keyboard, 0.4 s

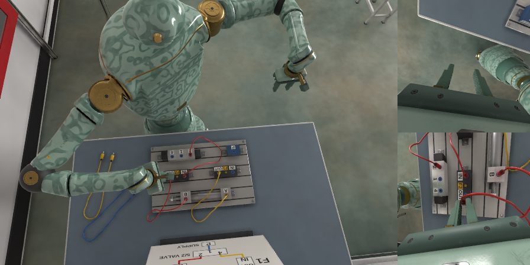R -123 969 156, 30 93 20, 31 10 -95, 12. L 372 884 525, 1 100 -1, -99 0 -15, 46. Base. Camera 1904, 2 94 34, 100 -2 0

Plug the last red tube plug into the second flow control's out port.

R> d4 f36 w5 k1 q1 l14 x12
